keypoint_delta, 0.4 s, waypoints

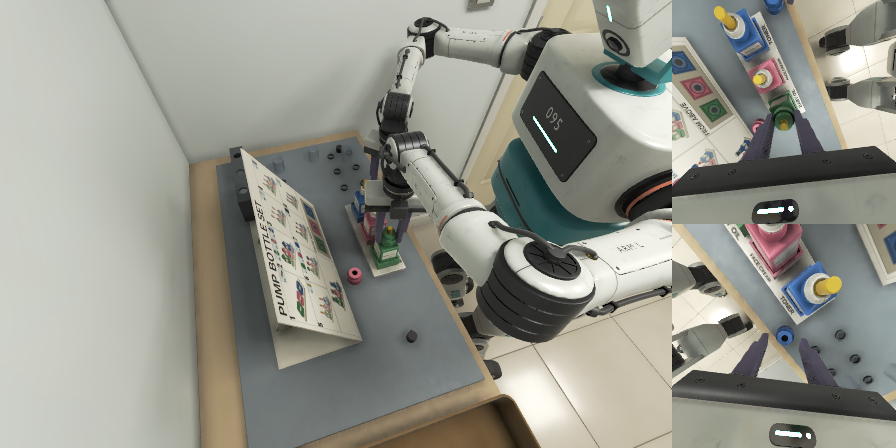R 133 689 641, 0 100 0, -88 0 47, 58. L 116 628 423, 0 100 0, 100 0 -2, 37. Base. Camera 754, -1 81 59, 100 1 0

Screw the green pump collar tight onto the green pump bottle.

R500500499500500502500500502 L499501501474500461530501538 B500500500
